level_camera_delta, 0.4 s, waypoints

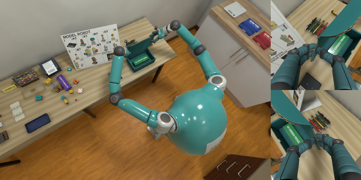R 195 929 797, -61 79 10, 8 -6 99, 0, tips 0 -8 145, 12 6 146, -12 10 147. L -11 930 667, 17 79 59, 93 6 -35, 0, tips 0 8 145, 12 -6 146, -12 -9 148. Base. Camera 1877, 7 94 34, 100 -7 0

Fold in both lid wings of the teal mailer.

R502501480485539507500t500510496i500495497m500488495 L517501490500461483500t500488494i500505498m500515494
